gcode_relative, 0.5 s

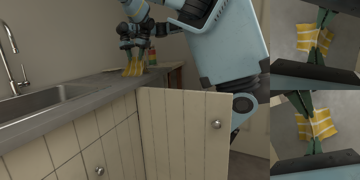R 504 13 1016, -19 1 -98, 6 100 0, 3. L 421 19 1017, 34 -2 -94, -6 -100 0, 4. Base. Camera -72 833 1064, 55 -79 -26, -83 -54 -12

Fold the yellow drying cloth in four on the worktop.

T1 G91 G1 X-2.9 Y-1.0 Z43.7 A-0.3 B0.3 C-1.5 S0.0
T2 G91 G1 X-2.6 Y1.2 Z43.9 A-0.4 B0.1 C-1.5 S0.3
